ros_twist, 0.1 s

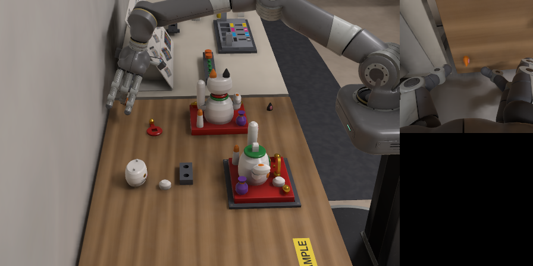R 831 -214 43, 28 -1 -96, 15 99 4, 65, tips 0 -45 171, 30 119 162, 0 43 173, -30 125 157. Base. Camera 647 1365 904, -3 -84 -54, -100 4 0

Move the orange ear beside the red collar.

twist: {linear: {x: 0.008, y: 0.000, z: -0.019}, angular: {x: 0.00, y: 0.00, z: 0.18}}
gripper: {position: 0.050}
thumb: {thumb_x: 0.000, thumb_y: 0.070, thumb_z: -0.060}
index: {index_x: 0.000, index_y: 0.000, index_z: 0.000}
middle: {middle_x: 0.000, middle_y: -0.070, middle_z: -0.070}
ring: {ring_x: 0.000, ring_y: 0.000, ring_z: 0.000}
cmd_vel: {linear: {x: 0.000, y: 0.000}, angular: {z: 0.00}}
